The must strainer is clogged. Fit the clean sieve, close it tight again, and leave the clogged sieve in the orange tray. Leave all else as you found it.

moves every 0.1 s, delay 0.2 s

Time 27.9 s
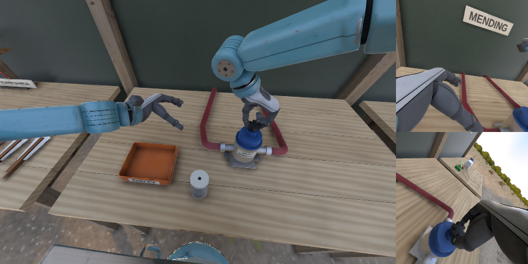C549 R545586332500600499600500501016t516524624i516567625m506543569e571507293 L485586345582557507509500400096t515512623i521394624m504394625e382550289

R500500501500445501500i502485496m500500497
R500500500500445501500m500500497
R500500500500444500500m500500497e546499477
R500500500500444500500
R500500500500445500500t500514497i502487497m500501498e546509473
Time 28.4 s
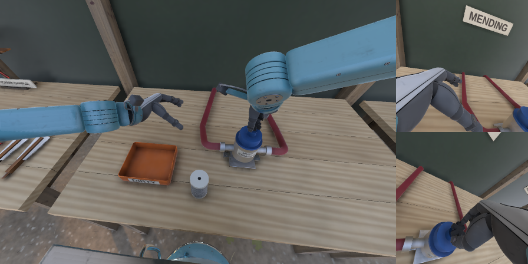C549 R545585332500600500560500580016t516525624i515567625m507543565e589508287 L485586345582557507509500400096t515512623i521394624m504394625e382549289

R500500500500447501500t500512498i502488498
R500500500500448500500t499507499i501493499m500501499e532510476
R500501500499454500500t499503499i501496499m500501500
R500501500499460500500t499502500i501496499m500500502
R501501500500464500500m500499504
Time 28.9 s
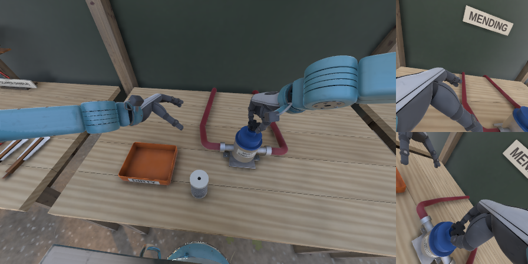C549 R544585332501600500469500595017t516525624i515568626m507545563e610512274 L485586345582557507509500400096t515512623i521394624m504394625e382549289

R500500500500465500500e513526499
R500500500500464500500e511538505
R500501500500462500500e507544508
R501501500500457500500e498543515
R501501500500450500500i500496499m500500501
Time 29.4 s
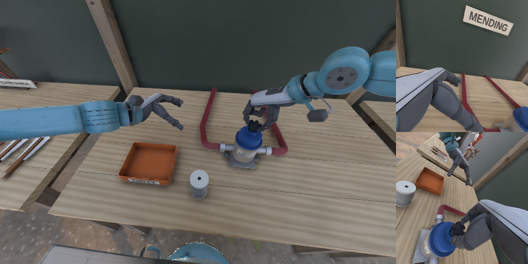C549 R544585332500600500414500550017t516524625i515568625m507544566e617527273 L485586345582557507509500400096t515512623i521394624m504394625e382550289

R500501500500445500500
R500500500500443500500m500500502e466510531
R500500500501443500500
R500501500501443500500e454500532
R500501500500444499500t499504499i501494499m500500499
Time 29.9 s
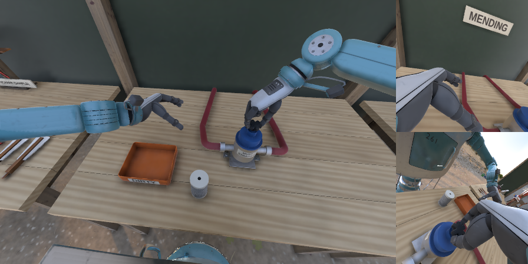C549 R545585332499600500405499468017t516525624i515569625m507544568e608538283 L485586345582557507509500400096t515512623i521394624m504394625e382550289

R500500500500444499500e450494524
R500500500501443499500t499505499i501493499m500501498e452491519
R500500500501443499500t500506499i501493499m500501498e455480513
R500500500501458498500m500501498
R501500500501480498500i501494499
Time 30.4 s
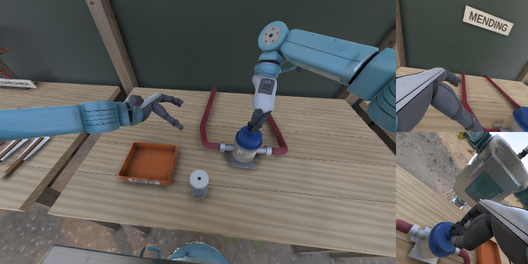C549 R544585332498600499477499403017t515524624i515568625m507544567e584536297 L485586345582557507509500400096t515512623i521394624m504394625e382549289

Rt499505499i501496499
Rt498504499i500497499m500499501
Rt499503499i500498499m500499502
Rt499502500i500499500
R500500501500501500500t500501500m500501499
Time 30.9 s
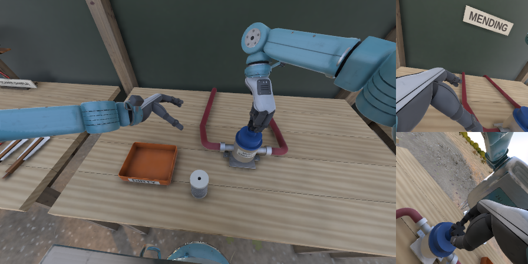C549 R545585332500600500505500400018t515523624i515568625m507544566e577532299 L485586345582557507509500400096t515512623i521394624m504394625e382549289

Rt501500500i501500500m500501499
R500500500500502500500t500498500i500501500m500501499
R501500500500503500500t500497500i500502500
R501500500500505500500t500497500i500503500
R500500500500511500500t501494500i500507500m500499502
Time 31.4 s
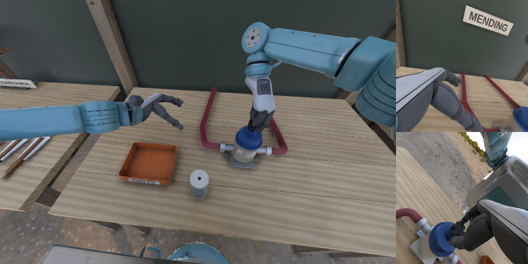C549 R545585332500600500502500400020t515522624i515570625m507545565e577532299 L485586345582557507509500400096t515512623i521394624m504394625e382549289

R500501500500528500500t501491500i500510500m500499505e517499495
R500501500500544500500i500509500m500500505
R501500500500553500500t500498500i500503500m500500505
R501500500500555500500m500500504e547497479
R500499500500555500500
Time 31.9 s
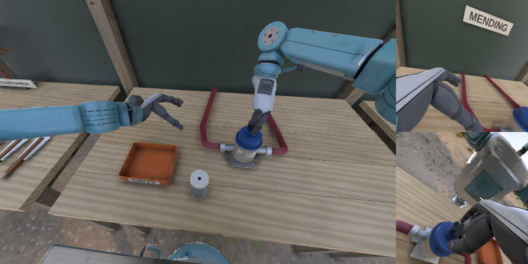C549 R545586332500600500456500410035t515513624i515581625m507544570e584533297 L485586345582557507509500400096t515512623i521394624m504394625e382549289

R500499500500555501500i500499500e546490470
R500499500501555501500
R500499500501555501500
R500500499500553501500e528481469 Le500501500
R500500500500550501500
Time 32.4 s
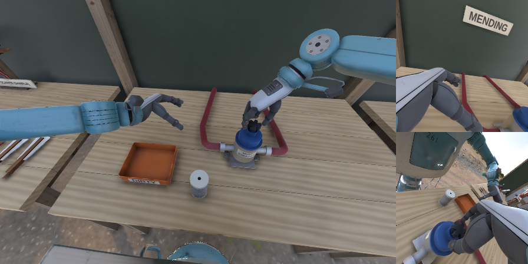C549 R545586332501600500401501487033t516514624i515580625m507544574e607529283 L485586345582557507509500400096t515512623i521394624m504394625e382549289

R499499500501543501500
R499499499501535501500e496465487
R499499499500531500500
R500499500499530500500
R500500500499529500500e485475498
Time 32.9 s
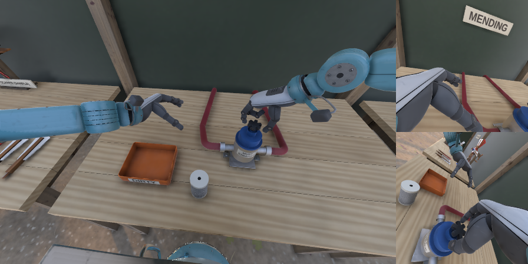C549 R545586332500600501421500561033t516514624i515580625m507544574e614516271 L485586345582557507509500400096t515512623i521394624m504394625e382550289

R500501500500529500500e495494501
R500500501500529500500e503508504
R500499501500534501500e502517510
R500500501501544500500
R500500501501551500500
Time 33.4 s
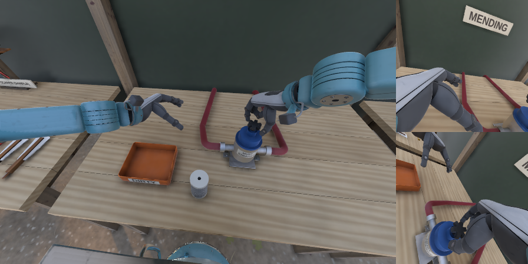C549 R545585332501600500462501593033t516514624i515580625m507544574e608506271 L485586345582557507509500400096t515512623i521394624m504394625e382550289

R499499501501554500500
R499500501500555500500
R500500500500556500500e452496526
R500500500500556500500
R500500500500555499500e457502519
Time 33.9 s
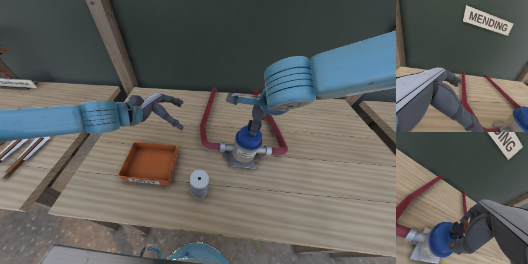C549 R545585332500600500551500586033t515514624i515579625m507544574e596507283 L485586345582557507509500400096t515512623i521394624m504394625e382550289

R500501500499554499500
R500500500500554500500
R500500499500555500500e472514513
R500500500500555500500e475512510
R499500500500544500500
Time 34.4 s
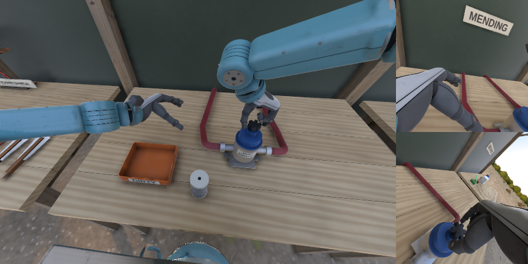C549 R545585332500600500600500504033t515514624i515579625m507544574e575510293 L485586345582557507509500400096t515512623i521394624m504394625e382550289

R500500500500523500500
hold
hold
hold
Rt500502500i500498500
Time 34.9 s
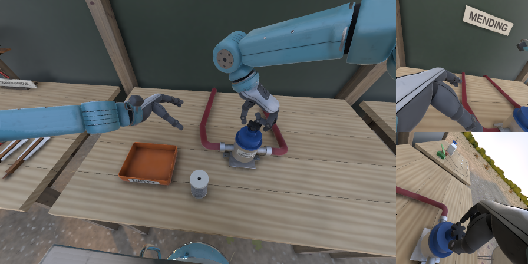C549 R545585332500600500589500455033t516514624i515579625m507544574e569515296 L485586345582557507509500400096t515512623i521394624m504394625e382550289

R500500500500498500500t500508500i500492500
R500500500500496500500t500501500i500498500
R500500500500495500500t500509499i501491499m500499499
R500500500500491500500t500501500i500498500m500500501
R500500500500485500500t500504500i500496500
R500500500500470500500t500508499i501492499m499500500
